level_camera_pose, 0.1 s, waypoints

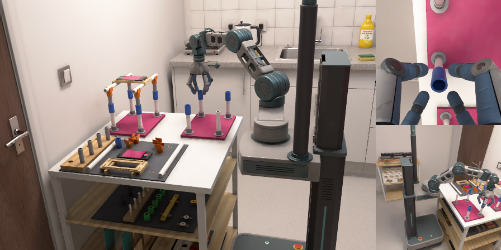R 33 612 1981, 0 100 0, -88 0 -48, 52, tips 0 -36 157, 35 0 157, 0 35 157, -36 0 157. Base. Camera 1578, -2 38 93, 100 6 0
R508653745500600500412500452052t500500500i500500500m500500500r500500500 B500500500

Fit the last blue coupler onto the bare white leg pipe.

R508639743500600500412500452042t500506500i495500500m500496501r505500500
